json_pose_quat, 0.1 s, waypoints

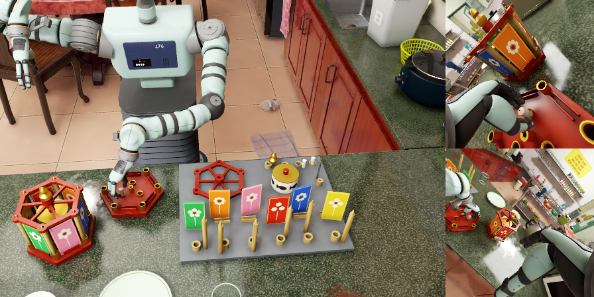R 387 -340 354, 0 0 -100, 100 0 0, 81, tips 13 -10 103, 18 89 104, 3 90 105. L 592 -101 49, -5 0 -100, -85 52 4, 29, tips 13 -20 104, 18 -61 104, 3 -61 104. Base. Camera 1485 156 1036, -73 6 -68, 8 100 0
{"right": {"position": [0.387, -0.340, 0.354], "rotation": [0.000, 0.707, 0.708, -0.001], "gripper": 0.081, "thumb": [0.013, -0.010, 0.103], "index": [0.018, 0.089, 0.104], "middle": [0.003, 0.090, 0.105]}, "left": {"position": [0.592, -0.101, 0.049], "rotation": [0.021, 0.488, -0.873, -0.011], "gripper": 0.029, "thumb": [0.013, -0.020, 0.104], "index": [0.018, -0.061, 0.104], "middle": [0.003, -0.061, 0.104]}, "base": [0.000, 0.000, 0.000]}

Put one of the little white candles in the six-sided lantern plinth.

{"right": {"rotation": [0.000, 0.707, 0.707, -0.001]}, "left": {"position": [0.592, -0.101, 0.050], "rotation": [0.018, 0.488, -0.873, -0.008], "gripper": 0.043, "thumb": [0.013, -0.011, 0.104], "index": [0.018, -0.067, 0.105], "middle": [0.003, -0.067, 0.104]}, "base": [0.000, -0.001, 0.001]}
